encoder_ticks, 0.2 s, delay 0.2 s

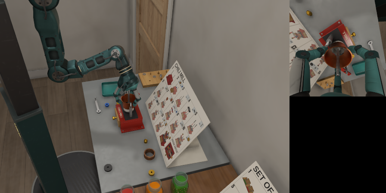R joints 27 -8 121 -31 -86 -132, 313 -179 140, 1 0 -100, -18 98 0, 63, tips 0 -38 152, 35 20 152, -35 20 152. Torso joints 830. Base. Camera -202 -985 1025, 45 59 -67, 81 -58 3
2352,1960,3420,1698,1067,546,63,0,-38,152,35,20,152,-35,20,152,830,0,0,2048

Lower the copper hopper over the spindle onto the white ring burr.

2364,1961,3416,1713,1070,540,48,0,-25,148,19,9,148,-18,10,147,830,0,0,2048
